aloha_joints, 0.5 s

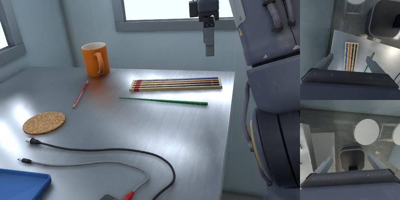R joints -38 35 -4 81 -15 77 40, 445 12 129, 0 0 -100, 0 -100 0, 110. L joints -9 24 -19 80 -11 75 86, 497 307 112, 0 -3 -100, -100 -3 0, 105. Torso joints 371. Camera -253 332 340, 87 17 -45, 15 -98 -9
[-0.161, 0.420, -0.333, 1.396, -0.192, 1.305, 1.503, 0.95, -0.671, 0.608, -0.064, 1.407, -0.254, 1.342, 0.696, 1.00, 0.371]

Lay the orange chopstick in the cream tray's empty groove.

[-0.161, 0.419, -0.333, 1.392, -0.191, 1.309, 1.502, 1.00, -0.671, 0.608, -0.064, 1.408, -0.254, 1.342, 0.696, 1.00, 0.371]
